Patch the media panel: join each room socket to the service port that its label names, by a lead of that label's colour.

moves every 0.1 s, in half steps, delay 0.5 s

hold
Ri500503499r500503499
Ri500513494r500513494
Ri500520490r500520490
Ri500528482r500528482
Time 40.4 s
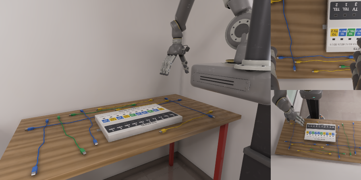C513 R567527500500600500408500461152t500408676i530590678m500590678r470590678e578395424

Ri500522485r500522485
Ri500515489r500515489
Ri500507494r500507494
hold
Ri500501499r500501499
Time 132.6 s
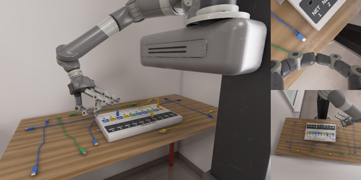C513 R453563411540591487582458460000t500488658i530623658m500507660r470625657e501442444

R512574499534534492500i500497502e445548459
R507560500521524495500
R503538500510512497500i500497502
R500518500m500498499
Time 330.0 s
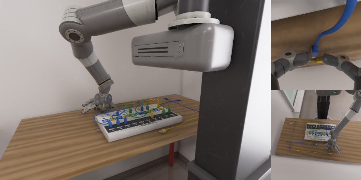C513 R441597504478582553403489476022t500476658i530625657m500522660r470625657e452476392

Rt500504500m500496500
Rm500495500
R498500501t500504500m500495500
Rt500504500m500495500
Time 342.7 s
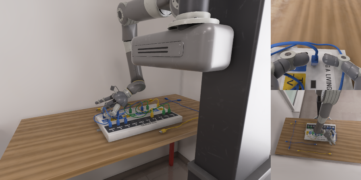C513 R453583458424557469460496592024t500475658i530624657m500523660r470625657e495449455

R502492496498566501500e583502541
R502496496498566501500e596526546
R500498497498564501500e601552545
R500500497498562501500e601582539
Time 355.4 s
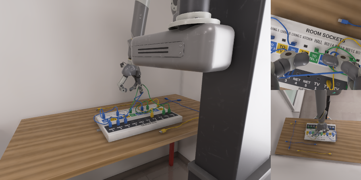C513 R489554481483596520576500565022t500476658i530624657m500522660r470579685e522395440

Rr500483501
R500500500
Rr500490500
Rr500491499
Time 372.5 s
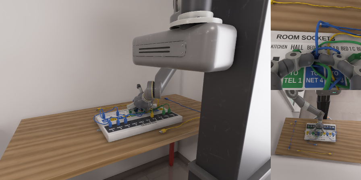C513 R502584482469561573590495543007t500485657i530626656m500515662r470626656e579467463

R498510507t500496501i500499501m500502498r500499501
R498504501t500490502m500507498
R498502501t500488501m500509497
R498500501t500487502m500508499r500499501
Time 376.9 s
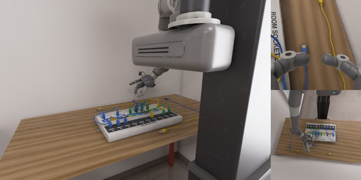C513 R501576522436577496472482594021t500476658i530624657m500521660r470624657e541443468

hold
hold
R498482501t500506500m500496500
R497462502503496500500
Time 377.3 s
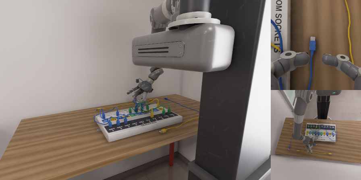C513 R501587521444582487463489592021t500476658i530624657m500521660r470624657e535452469

R492436509510480500500t500506500m500496500
R482422513517464500500t500504500m500495500
R475430516520452497500t500503500
R475452513522446496500t500503500m500496500
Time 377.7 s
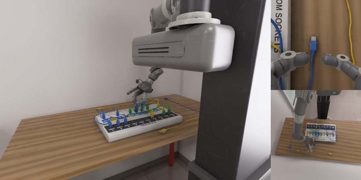C513 R501584521444582488463488592018t500478658i530624657m500520660r470624657e534451468

R476470508521442495500t500503500m500495500
R481478501518442491500t500504500
R484488495517442490500t500504500m500495500
R487494490516442488500t500504500m500495500
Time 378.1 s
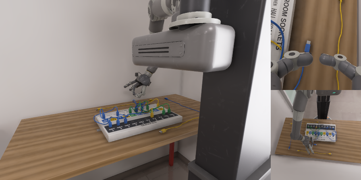C513 R498570523448584484442479579009t500483658i530624657m500515660r470624657e530441466

R494504482512442486500t500504500e462502489
R500512473509442486500t500501499i500500501m500497499r500500501
R507530465505442484500t500503498i500495504m500494497r500494505
R510546460504442482500t500502498i500493506m500496498r500493506
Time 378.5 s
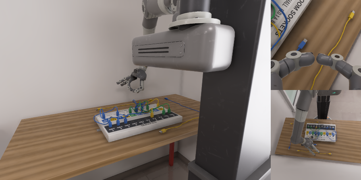C513 R494565523461589477414474543000t500487658i530624657m500510660r470624657e522440464

R511564464501450484500i500493506r500493506
R510572473498458487500t500502499i500494505r500493506
R508558484497472492500i500493505r500492506
R502536493498486497500i500493505r500495504
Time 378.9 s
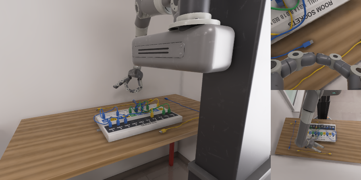C513 R494569518483594471402482498000t500488658i530624657m500508660r470624658e513441462

R500516497t500501499m500498499r500498501
R500506500r500499500
hold
Rr500499501
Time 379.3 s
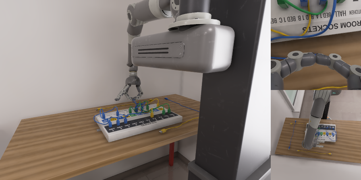C513 R497582512501595467406490467000t500488658i530615664m500508660r470615665e505452460

R500502500
R500516500e507510502
R500534500e508528504
R500544500r500500499e504538502
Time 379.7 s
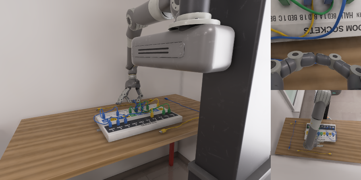C513 R497585512503594467407491465000t500488658i530611668m500508660r470611667e505455460

R499544498e503540500
R498532501r500500499e504528505
R502526499t500501499r500500501
R501518502r500500501
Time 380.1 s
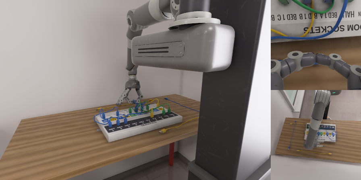C513 R497588512502595467407491466000t500488658i530611668m500508660r470611668e506458461

R500516503m500499499
R496510511r500501499
R491502519
R489502523502500499500
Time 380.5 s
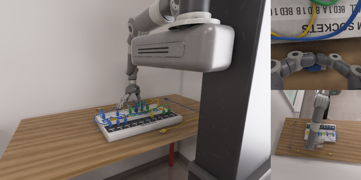C513 R497596511503594467407491466000t500488658i530611668m500508660r470611667e507465461

R489502523m500498499r500498501
R491500524r500497502
R492500523
R491502524
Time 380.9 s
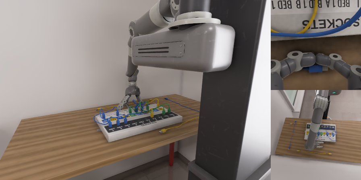C513 R495598514502594467407490466000t500488658i530611668m500508660r470613666e508470462

R491500522
R496494511
R498488501t500508496i500501500m500488493r500499501
R500490497t500514491i500498501m500479485r500497502
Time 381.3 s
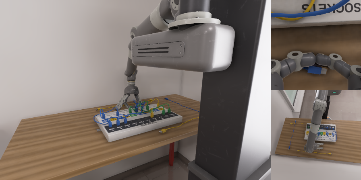C513 R494598519502595468407490465000t500488658i530611668m500508660r470612667e511477461

Rt500517489i500495503m500474481r500494503
Rt500515489m500476481r500493504
Rt500511492i500492505m500481486r500492505
R500496500t500509493i500493504m500484488r500493504
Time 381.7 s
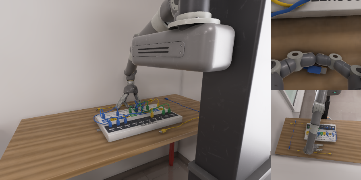C513 R492597521502595468407491465000t500489657i530612667m500507659r470611668e512482461

R500484500t500502496i500501500m500492493r500501499
R500468500t500491500i500514491m500508499r500508495
R497438500500502500500t500483502i500516489m500518502r500520486
R497414500500504500500t500484503i500513491m500519503r500516489
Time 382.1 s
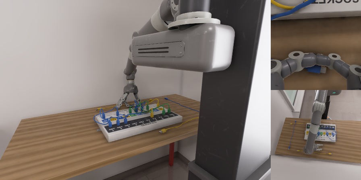C513 R493596521503595468407491465000t500490656i530604672m500506658r470604672e512480461

R496400498500508500500t500489502i500511491m500513503r500513490
R491398494501514502500t500496500i500508493m500505501r500508494e496394498
R482398493501522502500m500500501
R477400492501526502500t500501500m500499500
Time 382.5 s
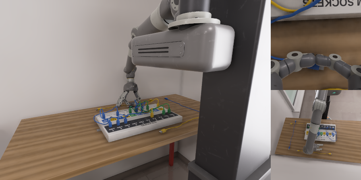C513 R492589521502595468406491466006t500483656i530613666m500512657r470610668e509471462

R468414491500530503500
R466430491498532504500t500502501m500499500
R472456493500524503500m500499500
R482474496500516503500
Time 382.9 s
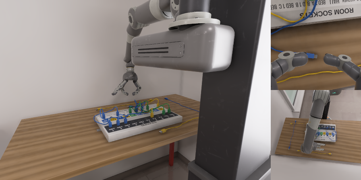C513 R489564520497595470403490478028t500473657i530624657m500524660r470625657e507447461

R492490496498508501500m500499500
Rt500501500m500498500
hold
Rm500499500
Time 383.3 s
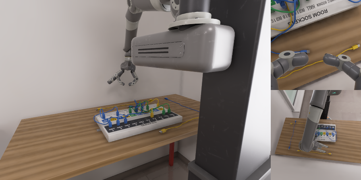C513 R483551519489595472401488498025t500475658i530625657m500523660r470625657e506433456

B499500500
R500500500 B493500500
B482500500
B468500500
B457500500
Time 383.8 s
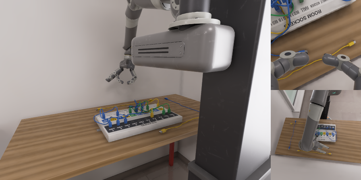C513 R482550518488595472401488501023t500476658i530625657m500521660r470625657e506432456

B448500500
B442500500
B438500500
B438500500
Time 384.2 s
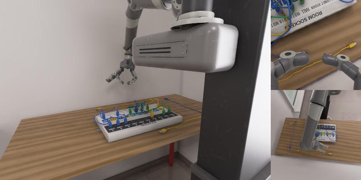C513 R484551514488595471401488501023t500476658i530625657m500522660r470625657e510432450

B441500500
B448500500
B457500500
B467500500
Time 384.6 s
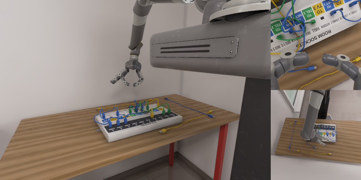C513 R499551491488595471401488500023t500476658i530625657m500522660r470625657e523432429

B479500500
B492500499
B500500492
B501500479
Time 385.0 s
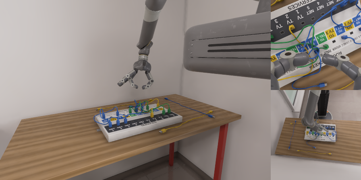C513 R511550471488595472401487500023t500476658i530625657m500522660r470625657e535432409

B500500464
R507498500 B500500452
B500500442
R501502502 B500500434
